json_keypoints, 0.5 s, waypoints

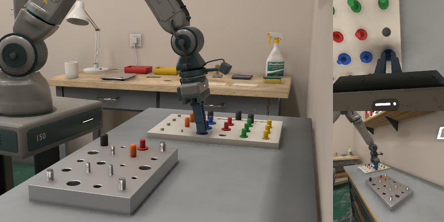R 539 126 33, 18 3 -98, 15 -99 0, 11. Camera 941 -878 315, -44 87 -22, 89 45 0
{"arm": {"points": [518.2, 123.1, 150.7, 537.0, 141.4, 32.6, 541.7, 111.3, 32.6]}}

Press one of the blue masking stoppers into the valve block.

{"arm": {"points": [514.1, 109.5, 190.7, 533.4, 123.0, 72.6, 536.4, 102.9, 72.6]}}
